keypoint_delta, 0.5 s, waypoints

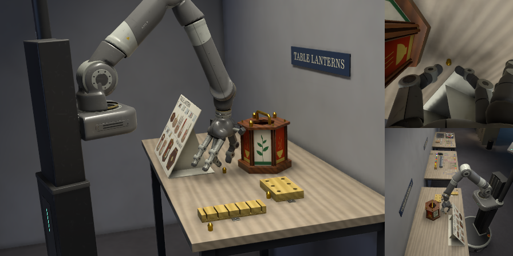R 86 560 1805, -4 99 10, -74 4 -67, 28, tips 0 -27 176, 30 125 157, 0 25 178, -30 124 157. Base. Camera 614, -1 23 97, 100 6 0

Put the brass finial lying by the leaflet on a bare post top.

R500527499503501504496501498t500500500i500500501m500500500r500500500 B500500500
